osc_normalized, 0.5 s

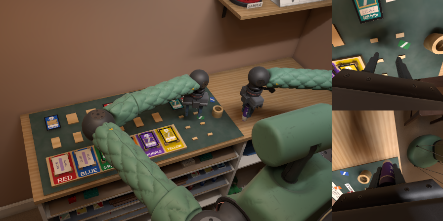R 496 -401 122, 0 0 -100, -98 22 0, 29. L 659 -220 68, 0 0 -100, -60 -80 0, 48. Base. Camera -132 600 1163, 55 -46 -69, -58 -81 7

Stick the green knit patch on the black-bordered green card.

[0.000, 0.000, 0.000, 0.000, 0.000, 0.000, 0.62, -0.015, -0.322, -0.212, 0.003, 0.003, -0.146, 0.13, 0.000, 0.000, 0.000]
